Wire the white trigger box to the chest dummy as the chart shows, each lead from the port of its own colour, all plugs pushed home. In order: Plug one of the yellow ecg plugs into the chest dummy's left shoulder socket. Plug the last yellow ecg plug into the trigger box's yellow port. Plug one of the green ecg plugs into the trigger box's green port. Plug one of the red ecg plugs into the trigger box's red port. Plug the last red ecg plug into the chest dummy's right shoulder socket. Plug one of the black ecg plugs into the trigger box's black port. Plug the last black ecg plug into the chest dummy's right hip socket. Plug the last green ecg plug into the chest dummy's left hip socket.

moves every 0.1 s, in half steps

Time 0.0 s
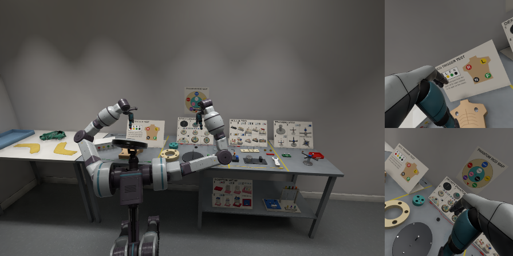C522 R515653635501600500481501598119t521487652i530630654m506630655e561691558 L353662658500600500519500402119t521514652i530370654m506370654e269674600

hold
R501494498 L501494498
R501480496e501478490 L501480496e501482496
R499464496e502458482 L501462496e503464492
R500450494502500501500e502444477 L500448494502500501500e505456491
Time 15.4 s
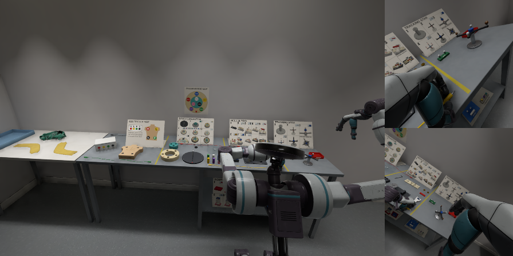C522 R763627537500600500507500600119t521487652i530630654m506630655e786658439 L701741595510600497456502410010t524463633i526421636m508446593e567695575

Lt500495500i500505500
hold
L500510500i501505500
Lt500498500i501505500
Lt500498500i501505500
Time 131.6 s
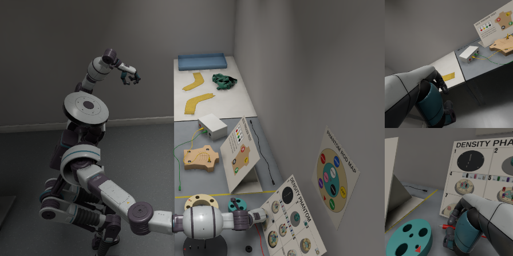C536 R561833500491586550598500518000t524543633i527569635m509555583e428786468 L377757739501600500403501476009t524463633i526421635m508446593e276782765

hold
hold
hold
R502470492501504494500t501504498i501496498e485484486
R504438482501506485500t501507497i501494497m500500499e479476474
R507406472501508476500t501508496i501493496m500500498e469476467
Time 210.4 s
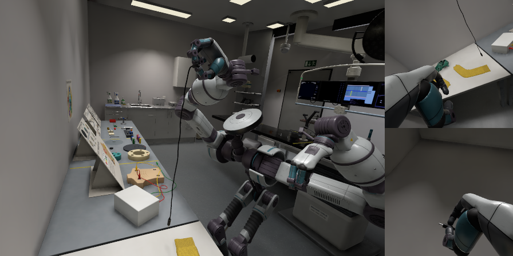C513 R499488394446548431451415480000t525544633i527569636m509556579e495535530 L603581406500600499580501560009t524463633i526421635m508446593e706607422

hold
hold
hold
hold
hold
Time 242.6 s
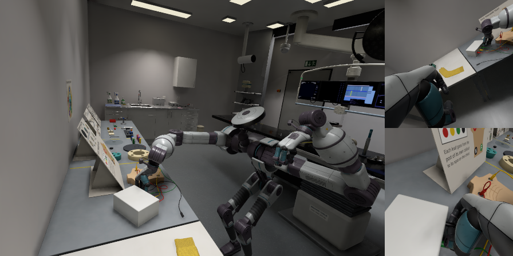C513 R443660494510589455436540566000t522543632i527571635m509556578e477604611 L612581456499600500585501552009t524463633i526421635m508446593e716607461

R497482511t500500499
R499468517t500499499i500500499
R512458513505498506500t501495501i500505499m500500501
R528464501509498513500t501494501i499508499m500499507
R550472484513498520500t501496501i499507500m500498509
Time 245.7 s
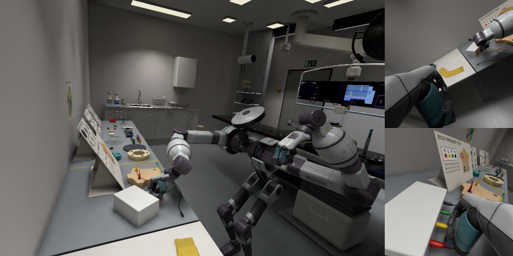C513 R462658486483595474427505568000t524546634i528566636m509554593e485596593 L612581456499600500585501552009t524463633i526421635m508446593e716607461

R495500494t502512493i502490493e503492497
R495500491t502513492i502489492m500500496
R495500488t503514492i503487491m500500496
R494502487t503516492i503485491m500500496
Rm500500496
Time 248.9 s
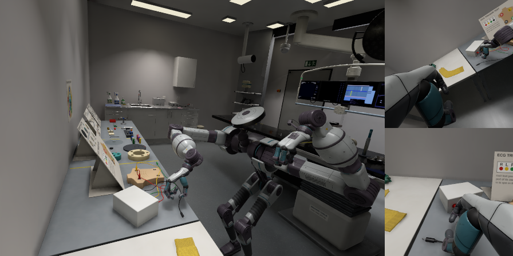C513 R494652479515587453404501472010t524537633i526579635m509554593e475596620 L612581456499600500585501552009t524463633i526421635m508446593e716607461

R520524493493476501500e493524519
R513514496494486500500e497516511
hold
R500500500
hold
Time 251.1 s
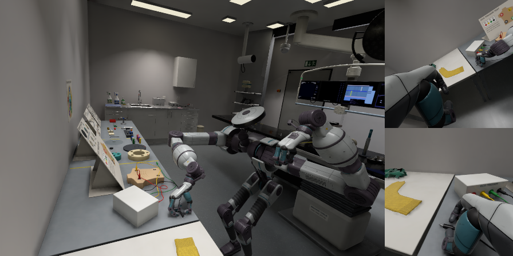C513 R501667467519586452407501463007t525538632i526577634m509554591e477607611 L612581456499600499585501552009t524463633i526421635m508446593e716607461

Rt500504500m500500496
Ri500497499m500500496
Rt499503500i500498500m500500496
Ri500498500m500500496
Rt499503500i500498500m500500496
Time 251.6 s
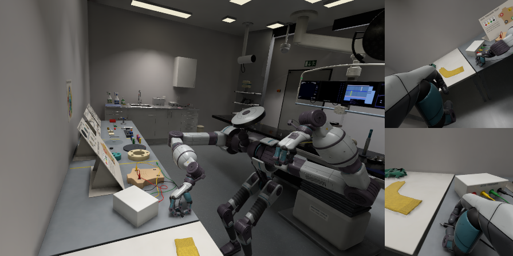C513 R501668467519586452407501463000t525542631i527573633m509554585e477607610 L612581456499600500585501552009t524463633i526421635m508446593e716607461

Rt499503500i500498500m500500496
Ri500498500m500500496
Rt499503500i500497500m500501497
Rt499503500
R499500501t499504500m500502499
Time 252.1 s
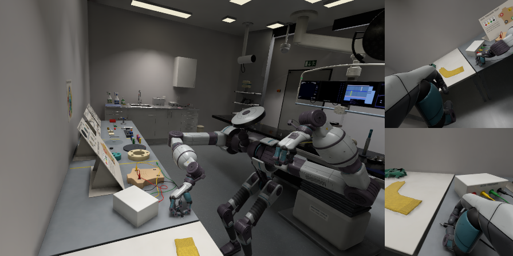C513 R501667467519586452407500463000t525544631i527571634m509555579e477607610 L612581456499600499585501552009t524463633i526421635m508446593e716607461

R499494501i500497499m500501499
R497486500t500504499i501496499e500484500
R500480500t500502499i500497499
R501474501t500501500i500498500m500500502
R501472501m500499503
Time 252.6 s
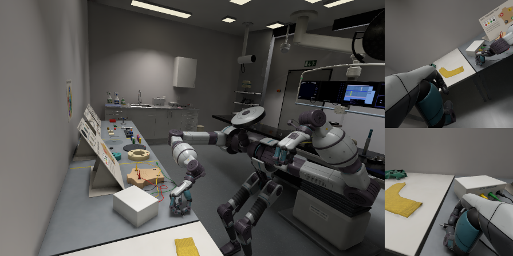C513 R501664468519586452407500463000t524545632i527571635m509556579e477604611 L612581456499600500585501552009t524463633i526421635m508446593e716607461

R500470500m500499504
R499472499t500502500
R499482499t501503499m500500502
R500494500e501488499
Ri501497499
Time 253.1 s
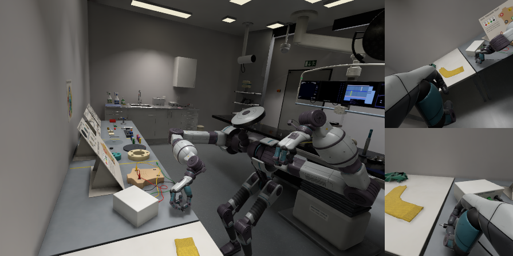C513 R501658467519586452407500463000t525545633i527571635m509555583e477601611 L612581456499600500585501552009t524463633i526421635m508446593e716607461

hold
hold
hold
R503482519504496507500t500503499i500497498m500500501
R508464539511492515500t501506498i501495497m500500499
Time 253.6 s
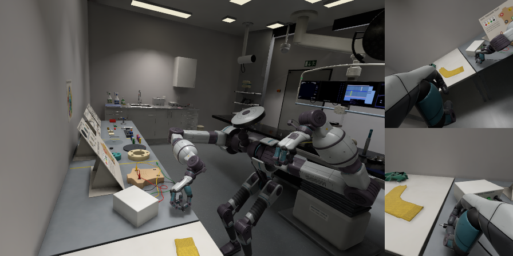C513 R501657469518587454407499462000t525545633i527570635m509555584e477600612 L612581455500600500585501552009t524463633i526421635m508446593e716607461

R509450554516488521500t501508497i501493496m500500498
R510450561519486524500t501509496i501491495m500500497e500428533
R505454565521484527500t501511495i501490494m500501497e501428531
R502462565521484527500t502512494i503488493e504432537
R498466564521484527500t502513493i503487492m500501498e505438536
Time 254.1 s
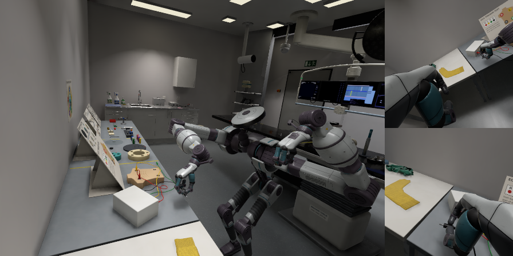C513 R502645486502595469415485449000t525545633i527570635m509556580e477583621 L612581456499600500585501552009t524463633i526421635m508446593e716607461

R495472563523484525500t502515492i503486491m500500499e507444534
R494476562524486527500e508444533
R493478561521486527500e510450532
R490484560521484527500e510458532
R489486559521484527500e510458534
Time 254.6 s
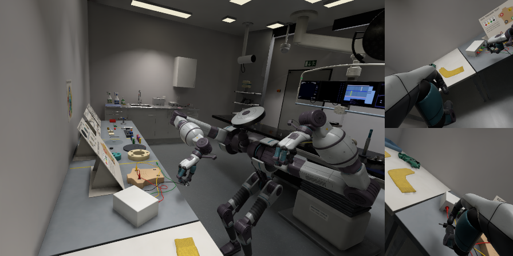C513 R499639503481597486428476434000t525546633i529571636m509556579e479569630 L612581456499600500585501552009t524463633i526421635m508446593e716607461

R487490560523486525500t502513493i501487492m500500499e510462532
R487492560523486525500t502514493i501486492e510464534
R486492559521484527500i501486491e505478536
R486492559521484527500t502513493i500487492e495504539
R483494559521486527500t501509495i498490494e495506539
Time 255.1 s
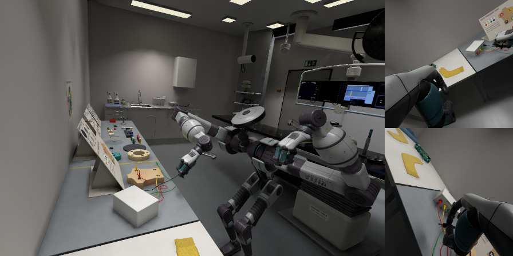C513 R495636520458591499446474420000t526546633i531570636m509556578e480563641 L612581456499600500585501552009t524463633i526421635m508446593e716607461

R479498557521486527500t501507496i498492495e495512537
R479496554521486527500t501506497i500493496e491518543
R479496554521486527500t501508496i501492495e496506544
R473498554521486527500t501506497i501494496e501500545
R469496552521486527500e495520551
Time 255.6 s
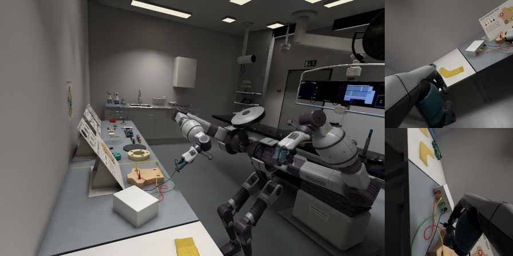C513 R487634535436576508464479409000t525545633i527570635m509556578e479566653 L612581456499600500585501552009t524463633i526421635m508446593e716607461

R465498548521486527500
R457500545520484525500
R446500538520484525500e498528561
R437504535520486525500e496540561
R442516534519488524500t501507497i501493497e499530552
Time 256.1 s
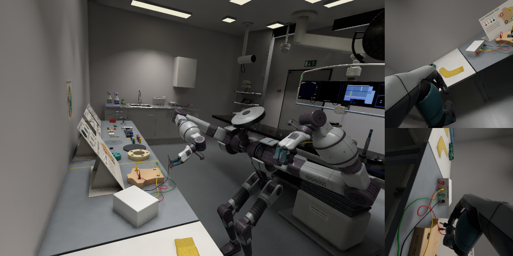C513 R474634547418557510482490402000t525545633i527571635m509556578e478573668 L612581456499600500585501552009t524463633i526421635m508446593e716607461

R456524535513490520500t502509496i502491496e503518545
R480530532509494513500t501508496i501492496
R500528527505496506500t501506497i501493496
R506518516
hold
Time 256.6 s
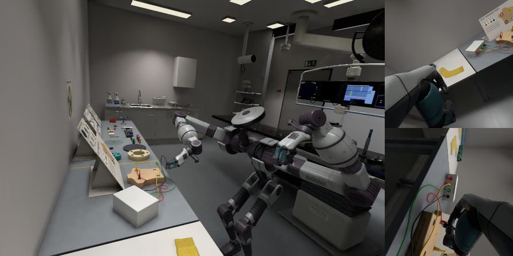C513 R468640554412547509488496401000t525545633i527570635m509556578e478578676 L612581456499600500585501552009t524463633i526421635m508446593e716607461

hold
hold
hold
hold
hold
R488510489504500507500
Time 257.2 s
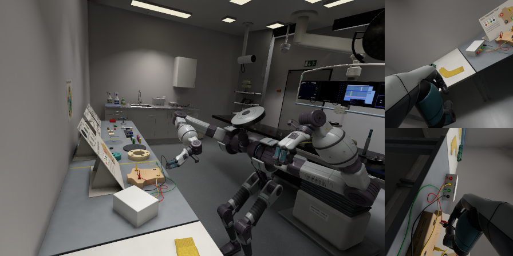C513 R468640554412547509488496401000t525545633i527570635m509556578e478578676 L612581456499600500585501552009t524463633i526421635m508446593e716607461

R476520479508500515500
R469526474509500516500t501507496
R469526474509500516500t501507497e489508458
R474522483506500513500e493502468
R479518492
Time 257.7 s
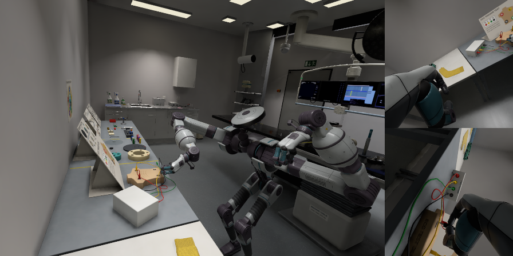C513 R460646548407534512488502401000t525545633i527570635m509556578e476580666 L612581456500600500585501552009t524463633i526421635m508446593e716607461

R477512499
R473506500
R470502500
R472500501
R473498500
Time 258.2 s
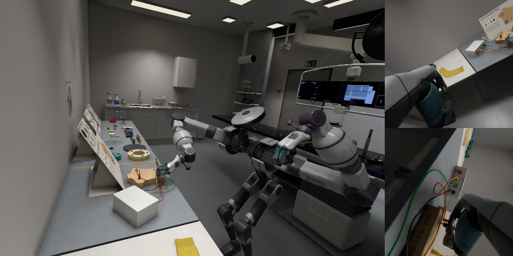C513 R453647548407534512488502401000t525545633i527570635m509556578e476582668 L612581456499600500585501552009t524463633i526421635m508446593e716607461

R474498502e502496511
R484500501
R497500500
R510500499
R521498500
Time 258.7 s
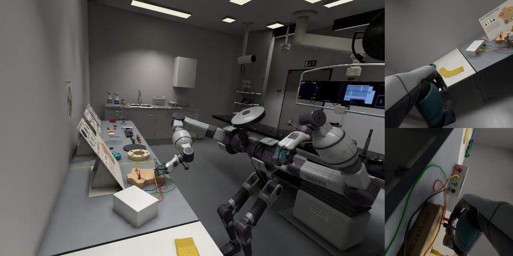C513 R452647548407534512488502401000t525545633i527570635m509556578e476581669 L612581456500600500585501552009t524463633i526421635m508446593e716607461

R524498500
R523498501
R513498499
R504498499501500501500
hold
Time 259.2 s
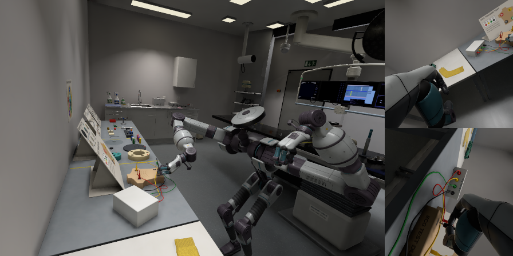C513 R456646548407534512488502401000t525545633i527570635m509556578e476581668 L612581456499600500585501552009t524463633i526421635m508446593e716607461

R500500500
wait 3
R500502500500500494500
R501504499500500492500
R500504500e503490497
R500506500e502492496
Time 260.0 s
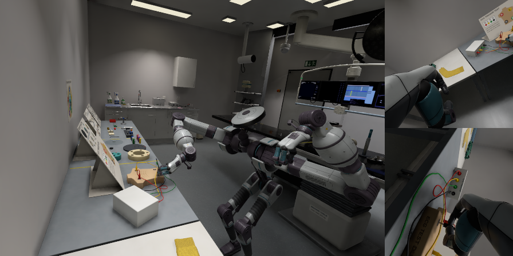C513 R456647548408537512488503401000t525545633i527570635m509556578e476580668 L612581456499600500585501552009t524463633i526421635m508446593e716607461

R500506500e500500497
R500506500e499506499
R500508500
R500510500
R500510500
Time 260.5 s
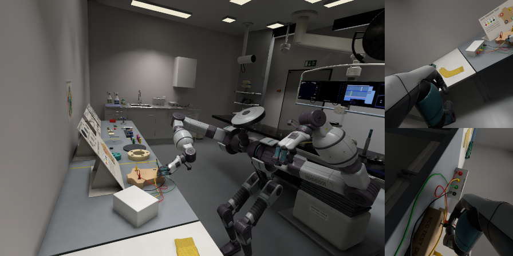C513 R456649548408537512488502401000t525545633i527570635m509556578e476581668 L612581456499600500585501552009t524463633i526421635m508446593e716607461

R500510500t502509496i502491495
R500508500t502510495i502490494
Rt502512494i502489493
Rt503513493i503487492
Rt503515493i503486492
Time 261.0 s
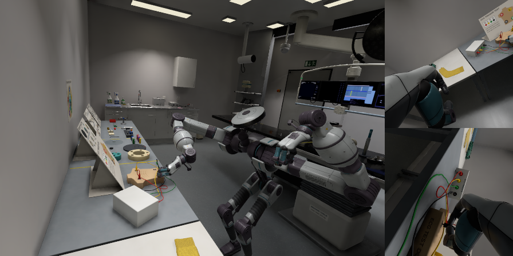C513 R456650548408537512488502401000t525545633i527570635m509556578e475582667 L612581456499600500585501552009t524463633i526421635m508446593e716607461

hold
hold
R499504501t503514492i502485491
hold
hold
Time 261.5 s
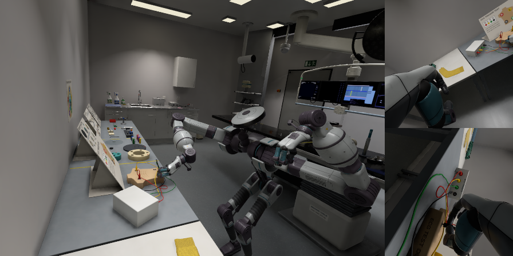C513 R456650548408537512488502401000t525546633i530571636m509556578e475582667 L612581456499600500585501552009t524463633i526421635m508446593e716607461

hold
hold
R500502500t501507496i499492495
Rt500499500i500499500
R500500500i500501500
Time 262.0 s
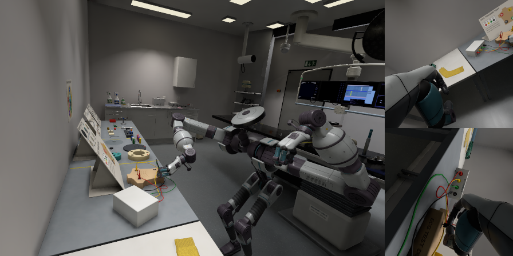C513 R456650548408537512488502401000t525545633i529570636m509556578e475582667 L612581456499600500585501552009t524463633i526421635m508446593e716607461

R500498500
R500490500t500499500i500502500
R500482500t500498500
R500478500t500495500i501504500
R500482500
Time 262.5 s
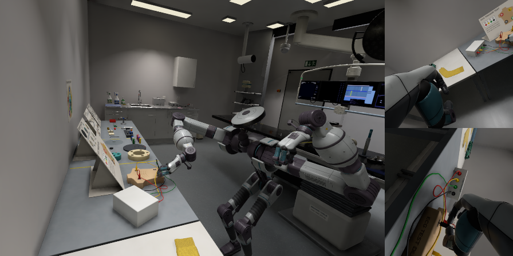C513 R456646548408537512488503401002t525542633i530573636m509556578e476580668 L612581456499600500585501552009t524463633i526421635m508446593e716607461

R500490500t500498500i499503500m500499505
Ri498501500m500498509
Rt499500500i497500500m500499510
Rm500500508
Rm499500505
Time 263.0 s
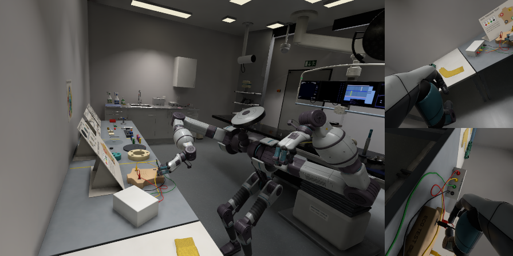C513 R456645548408537512488503401004t524540633i527576636m509554589e476580669 L612581456499600500585501552009t524463633i526421635m508446593e716607461

Ri499500500m499500503
Rm500500502
hold
Rt500502500i500498500
Rt500505500i501494500
R500500497t500505500
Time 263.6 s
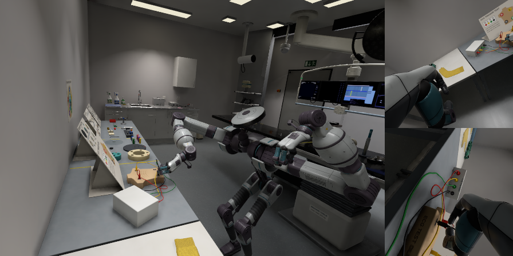C513 R456645548408537512488503401000t524543633i527572636m509554593e476580669 L612581456499600500585501552009t524463633i526421635m508446593e716607461

Rt500504500i501494500
R500500500t500503500i500494500
Rt500503500
Rt500499500i500499499
Rt500505497i501494496m500500499
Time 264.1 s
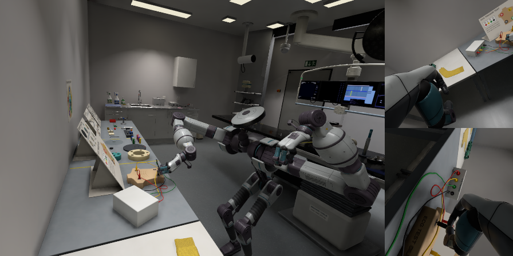C513 R456645548408537512488503401000t524545634i527568636m509554593e476580668 L612581456499600500585501552009t524463633i526421635m508446593e716607461

Rt501510494i502489493m500500496
Rt502515492i503485491
Rm500500496
Rt502515492i503484490m500500496
Rm500500496
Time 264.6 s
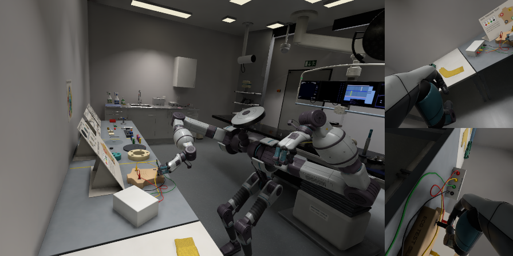C513 R456645548408537512488502401000t525546633i529568637m509554586e476580668 L612581456499600500585501552009t524463633i526421635m508446593e716607461

R501504501m500500496
R501506501
R500510503i502483489m500500496
R499512501e500498494
R500514503
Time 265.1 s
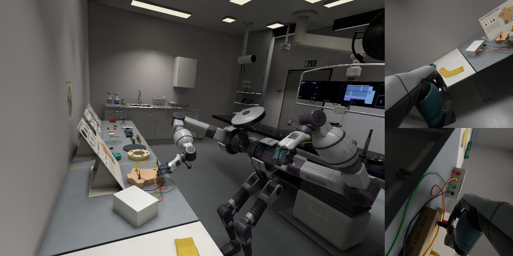C513 R456646548408537512488502401000t523547632i527568637m509554581e476580668 L612581456499600500585501552009t524463633i526421635m508446593e716607461

R500516503m500501498
R497518503
R497516503
hold
hold
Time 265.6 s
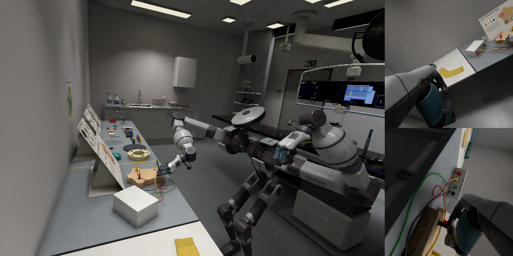C513 R456647548408537512488502401000t523548632i527568637m509555579e476581668 L612581456499600500585501552009t524463633i526421635m508446593e716607461

Rt504513494i504482488
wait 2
R500506500t502506497i502491494
R500500500t500500499i500499500
Rt500499500i500501500
R504498499 L496502504
R521494497t500499500i500502500 L478508520509504498500
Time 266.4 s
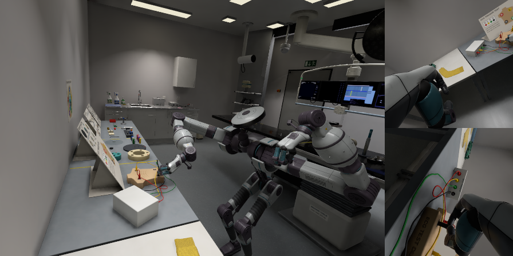C513 R457646548408537512488503401000t523547632i527569637m509555579e476580668 L611582457500600500585500552009t524463633i526421635m508446593e716607461

R541490495t500498500i500502500 L454518542516508494500
R551488494t500494500i499506499m500499505e502480469 L430528560522510491500
R551482491t501491501i499508499m500500507e502478466 L416534574526512490500
R544462492499500499500t501491501i499508498m500500507e505476479 L410536579527512491500
R533442497496502498500t501495501m500500507e509466498 L408536583527512491500
